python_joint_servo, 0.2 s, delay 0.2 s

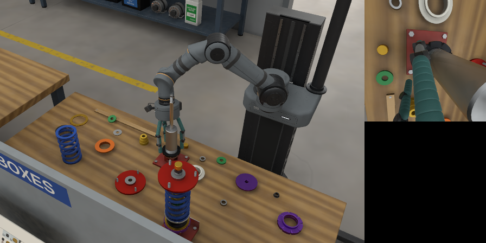R joints -14 76 45 91 2 58 132, 454 -283 71, 18 17 -97, 66 71 24, 91. Torso joints 666. Base. Camera 1413 295 1159, -67 -36 -65, -49 87 2
arm.servo_j([-0.236, 1.333, 0.792, 1.580, 0.040, 1.013, 2.306])
arm.gripper.move(0.091)
torso.move(0.666)
base.move(0.000, 0.000, 0.000)

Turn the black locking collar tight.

arm.servo_j([-0.274, 1.377, 0.774, 1.619, 0.074, 0.964, 2.441])
arm.gripper.move(0.089)
